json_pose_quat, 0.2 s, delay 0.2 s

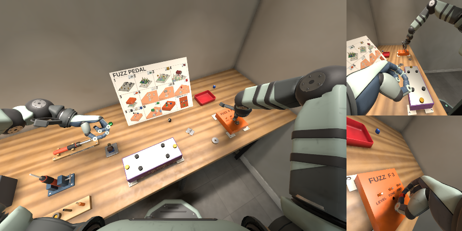R 572 -346 68, 0 0 -100, 71 -71 0, 3, tips 15 27 90, 15 48 92, 5 38 53, -8 36 47. L 356 242 232, -56 -51 -66, -66 75 -1, 0, tips 14 -33 90, 17 -42 92, 6 -37 57, -8 -35 51. Base. Head 0 52. Camera 130 1 646, 62 0 -79, 0 -100 0
{"right": {"position": [0.572, -0.346, 0.068], "rotation": [0.000, 0.923, 0.384, 0.001], "gripper": 0.003, "thumb": [0.015, 0.027, 0.090], "index": [0.015, 0.048, 0.092], "middle": [0.005, 0.038, 0.053], "ring": [-0.008, 0.036, 0.047]}, "left": {"position": [0.356, 0.242, 0.232], "rotation": [0.384, 0.321, -0.852, 0.153], "gripper": 0.000, "thumb": [0.014, -0.033, 0.090], "index": [0.017, -0.042, 0.092], "middle": [0.006, -0.037, 0.057], "ring": [-0.008, -0.035, 0.051]}, "base": [0.000, 0.000, 0.000], "head": [-0.001, 0.900]}

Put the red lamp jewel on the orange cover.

{"right": {"position": [0.572, -0.345, 0.065], "rotation": [0.001, 0.923, 0.384, 0.002], "gripper": 0.000, "thumb": [0.016, 0.032, 0.088], "index": [0.016, 0.044, 0.089]}, "left": {"thumb": [0.014, -0.035, 0.090], "index": [0.016, -0.040, 0.090], "middle": [0.005, -0.037, 0.057]}, "head": [-0.002, 0.899]}
